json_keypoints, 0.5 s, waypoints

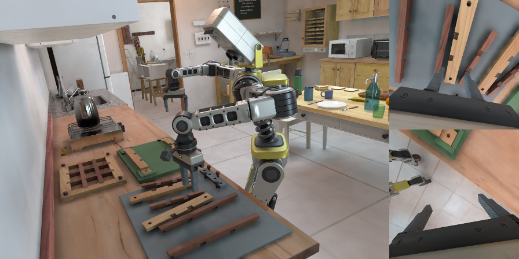R 471 -200 150, 0 0 -100, 100 -9 0, 110. L 224 554 96, 1 0 -100, 72 -69 1, 46. Base. Camera 4 1318 544, 23 -92 -32, -97 -21 -10
{"right": {"points": [471.1, -199.6, 269.6, 406.7, -193.8, 149.4, 536.1, -205.3, 149.7]}, "left": {"points": [223.8, 554.1, 216.2, 248.2, 531.2, 96.3, 200.7, 576.6, 96.0]}, "base": [0.0, 0.0, 0.000]}

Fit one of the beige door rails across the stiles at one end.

{"left": {"points": [234.6, 564.6, 193.3, 257.5, 542.0, 73.2, 210.0, 587.4, 73.5]}, "base": [-0.1, 0.0, 0.000]}
